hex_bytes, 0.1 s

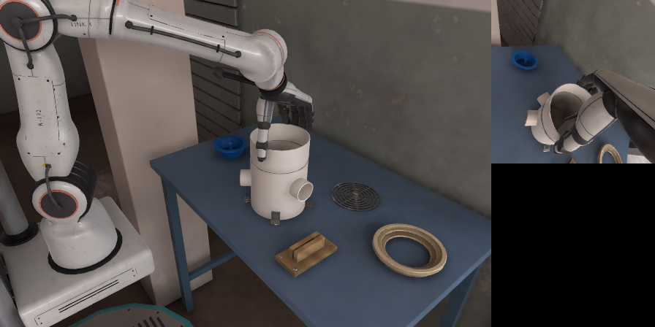R 69 461 855, -1 100 -1, 48 1 88, 136, tips 21 -16 174, 30 155 172, 6 155 176, -17 150 172, -40 148 145. Base. Camera 664, -1 53 85, 100 2 0

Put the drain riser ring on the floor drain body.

8017FA81E800800800020800800800800800800800800800800800800800800800800800800
